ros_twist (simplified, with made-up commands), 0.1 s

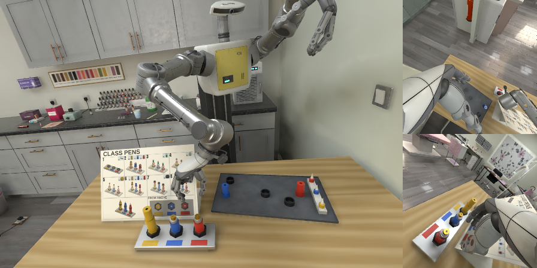R 597 -536 143, 0 -1 -100, -38 -92 1, 46, tips 13 19 134, 26 82 135, 7 82 135, -11 44 71. L 694 -204 586, -43 -54 -73, -79 -17 59, 104, tips 9 10 133, 25 -112 135, 6 -113 135, -11 -113 131. Base. Camera 1109 -708 593, -83 38 -40, 46 88 -12

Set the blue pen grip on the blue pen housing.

right_twist: {linear: {x: -0.019, y: 0.219, z: -0.057}, angular: {x: 0.05, y: 0.03, z: 0.56}}
right_gripper: {position: 0.046}
right_thumb: {thumb_x: 0.000, thumb_y: 0.000, thumb_z: 0.000}
right_index: {index_x: 0.000, index_y: 0.000, index_z: 0.000}
right_middle: {middle_x: 0.000, middle_y: 0.000, middle_z: 0.000}
right_ring: {ring_x: 0.000, ring_y: 0.000, ring_z: 0.000}
left_twist: {linear: {x: -0.003, y: 0.002, z: 0.002}, angular: {x: 0.00, y: 0.00, z: 0.00}}
left_gripper: {position: 0.104}
left_thumb: {thumb_x: 0.000, thumb_y: 0.000, thumb_z: 0.000}
left_index: {index_x: 0.000, index_y: 0.000, index_z: 0.000}
left_middle: {middle_x: 0.000, middle_y: 0.000, middle_z: 0.000}
left_ring: {ring_x: 0.000, ring_y: 0.000, ring_z: 0.000}
cmd_vel: {linear: {x: 0.000, y: 0.000}, angular: {z: 0.00}}
